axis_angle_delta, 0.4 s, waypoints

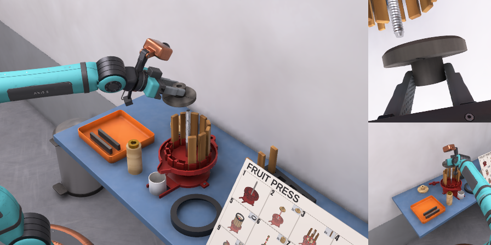R 588 -44 325, 91 2 -42, -2 100 0, 40. Camera 114 -1301 1165, 30 75 -59, 93 -37 0

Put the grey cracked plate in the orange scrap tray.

position: -6.0 12.4 -8.4; rotation: 0.01 0.00 -1.00 17.4; gripper: 3.0
